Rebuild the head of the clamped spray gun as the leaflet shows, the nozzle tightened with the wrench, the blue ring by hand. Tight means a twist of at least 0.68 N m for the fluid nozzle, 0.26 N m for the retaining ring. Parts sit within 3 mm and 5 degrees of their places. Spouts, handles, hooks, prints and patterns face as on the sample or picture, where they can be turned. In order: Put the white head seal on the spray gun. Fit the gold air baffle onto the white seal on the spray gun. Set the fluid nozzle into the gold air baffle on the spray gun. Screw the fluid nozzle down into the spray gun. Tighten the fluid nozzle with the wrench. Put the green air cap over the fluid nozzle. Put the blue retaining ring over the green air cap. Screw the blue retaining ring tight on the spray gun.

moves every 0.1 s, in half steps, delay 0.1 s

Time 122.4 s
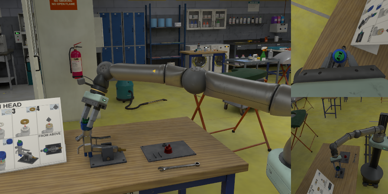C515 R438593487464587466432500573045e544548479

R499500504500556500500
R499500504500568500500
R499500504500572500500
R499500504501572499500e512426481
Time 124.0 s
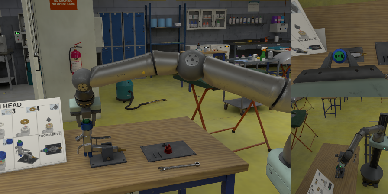C515 R439593490489587548597500522045e536530454

R500502500500516500500
hold
hold
hold
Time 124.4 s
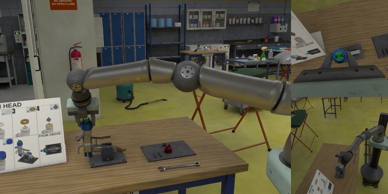C515 R439593490494587549599500511045e532539449

hold
R499502499500500500517
hold
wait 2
R500498500500488500500
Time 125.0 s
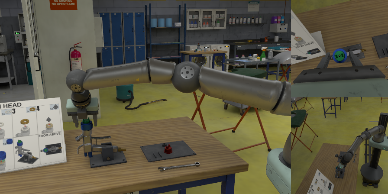C515 R439593489494587549599500511062e532539449

R499498501500468500500
R499498501500448500500
R499500499500430500500
R497500497500420500500
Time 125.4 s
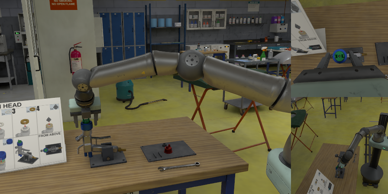C515 R438593490486587548596500528062e537528456

R497500497500418500500
R497500497499418501500
R497500497497416500500
R497498497499416499500
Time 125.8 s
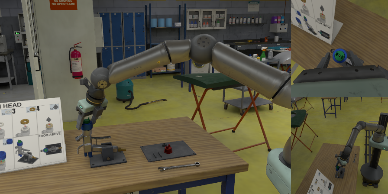C515 R438593489459587529557500582062e549519470

R497500497500418500500
R499500499499418501500
R501500499499418501500
R500502497499418501500
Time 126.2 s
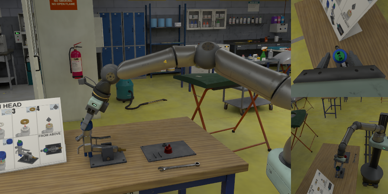C515 R437593488450587499496499600062e556528485

R500502497500416500500
R501502496500428500500
R501502496500448500500
R503500497500470500460
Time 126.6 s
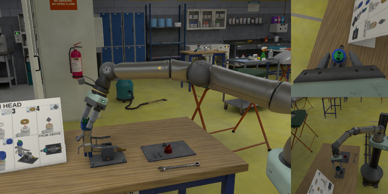C515 R438593488460587470440500580062e549544484

R501502499500488500460
R501500501500498500460
R500500503501500499490
R499500501501510499490
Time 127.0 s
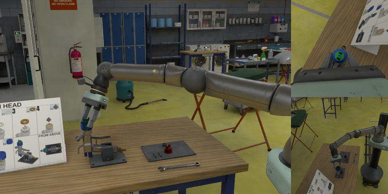C515 R438593487464586464430500571045e545548479

R497500503500528500490
R497500503500548500500
R499500504500564500500
R499500504500570500500
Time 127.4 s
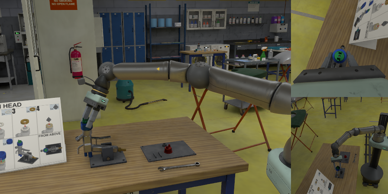C515 R438593487458587473446500584044e551543486

R499500504500572500500
R499500504501572499500
R500500503501572499500
R502502504500572500500
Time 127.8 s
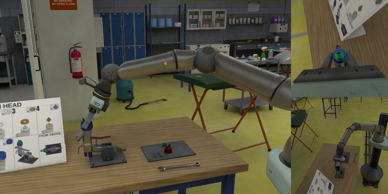C515 R437593488450587498497500600045e556529486

R502502504501572499500
R502502504501572499500
R503502503500572500500
R503502503500574500500
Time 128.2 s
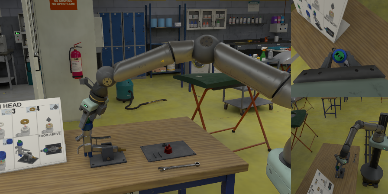C515 R438593489456586525550500586044e551519473

R503502503500574497500
R503502503499572499500
R501502501500572500500
R501502501501562499500
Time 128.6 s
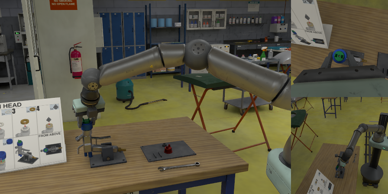C515 R438593490477587544589500546045e541524459

R500502500500544500500
R500502500500526500517
hold
hold
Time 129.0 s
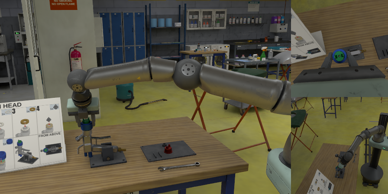C515 R439593490494587550599500512054e532538450

R501500499
R499498499500488500500
R497498500500468500500
R499500501500448500500
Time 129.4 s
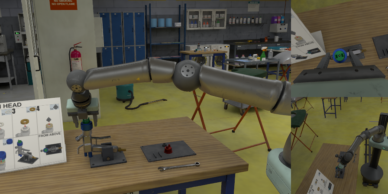C515 R439593489493587550599500513062e533537451

R499500499500430500500
R498500496499420499500
R498500496499418499500
R497500497499416501500
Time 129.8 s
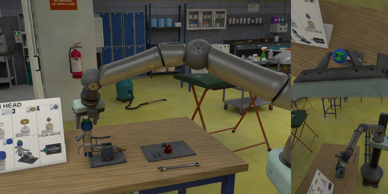C515 R438593489470587540580499560062e544522463

R497500497499416501500
R497498497499418501500
R497500497499418499500
R499500499499418499500
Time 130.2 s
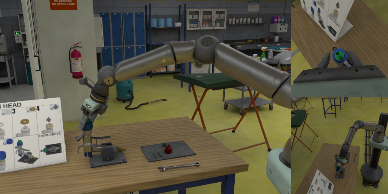C515 R438593488452587514527500596062e554522479

R500502497499418501500
R501502496499416501500
R500502497500416500500
R500502497500428500500
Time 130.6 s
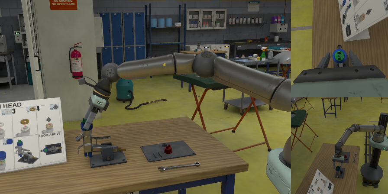C515 R438593488453587483465500594062e555537488

R503502497500448500500
R503500497501470501460
R501500499501488501460
R499500501500498500460
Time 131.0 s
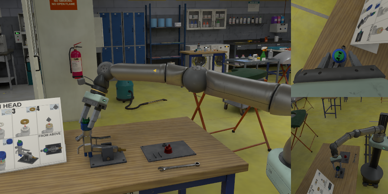C515 R438593487464587466432500573058e545547480

R499500501500500500490
R499500501500510500490
R497500503500528500490
R497500503500548500500
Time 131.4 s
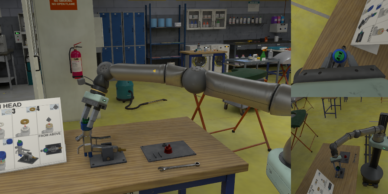C515 R438593487463587466432500573044e546547480

R497500503501564499500
R499500504500572500500
R499502504500572500500
R499502504500572500500e504428471
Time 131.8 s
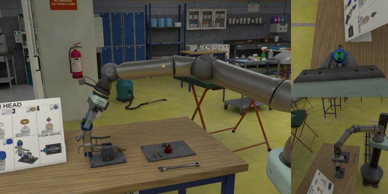C515 R438593488452586485470500596044e556536488

R499502504500572500500
R500502503500572500500
R500502503499572499500
R502502504499572499500
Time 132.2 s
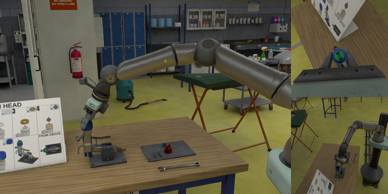C515 R438593488451586513525500597044e554522479

R502502504500572500500
R503502503499574499500
R503502503499574499500
R501502501500572500500
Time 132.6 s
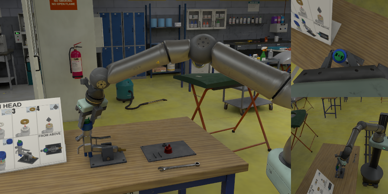C515 R438593489465586536573500569044e546519465

R501502501500572500500
R501502501500562500500
R500502500500544500500
R500502500500526500500
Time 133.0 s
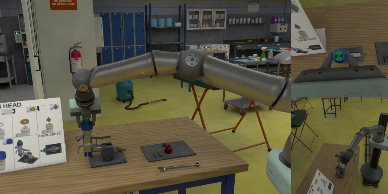C515 R439593490488586549597500523044e535532453

hold
R500502500500502500500
hold
hold
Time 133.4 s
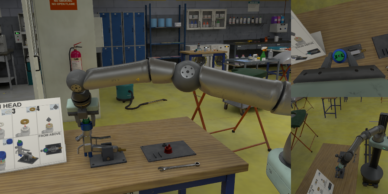C515 R439593490494586550599500511044e532538449

hold
hold
R499504499
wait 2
R499504499500500500518
hold
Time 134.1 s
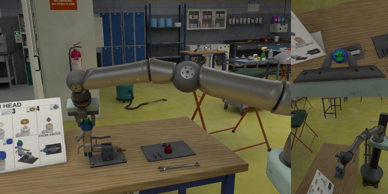C515 R439593490494586550599500511044e532539449

hold
hold
R499498501500488500500
R499500501500468500500
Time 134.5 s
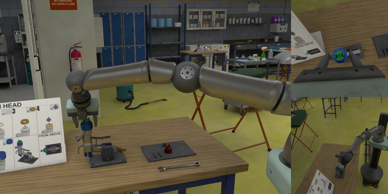C515 R439594489494586550599500513062e532539449

R500498500500448500500
R499498499499430499500
R497500497499420499500
R497500497499418501500
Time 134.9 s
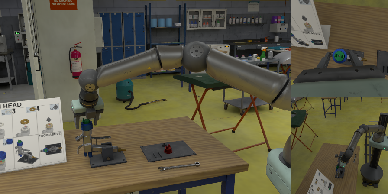C515 R438593489477586545588499547062e540524459

R496500496499416501500
R497500497497416500500
R497500497497418500500
R500500497500418500500
